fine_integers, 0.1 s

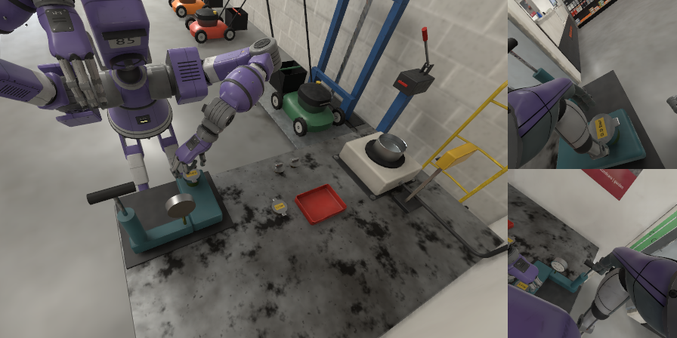R 372 -72 445, -6 0 -100, 100 0 -6, 96, tips 15 -12 123, 21 106 124, 4 106 125, -13 107 122. L 411 91 135, 0 0 -100, -17 99 0, 70, tips 15 -4 125, 24 -89 126, 6 -89 125, -10 -40 67. Camera 931 -7 753, -54 36 -76, 44 89 10
37175,-7198,44506,-21875,-21885,637,9600,1493,-1203,12306,2112,10563,12425,394,10632,12533,-1255,10667,12163,41104,9140,13497,2695,-31259,-28,6994,1512,-422,12458,2386,-8938,12567,637,-8895,12534,-993,-4018,6653

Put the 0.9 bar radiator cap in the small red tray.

37178,-7196,44499,-21873,-21882,639,9600,1492,-1200,12307,2112,10562,12425,393,10631,12533,-1256,10666,12164,41094,9214,13306,2721,-31259,-33,6964,1523,-400,12469,2384,-8916,12565,597,-8876,12530,-970,-4018,6603
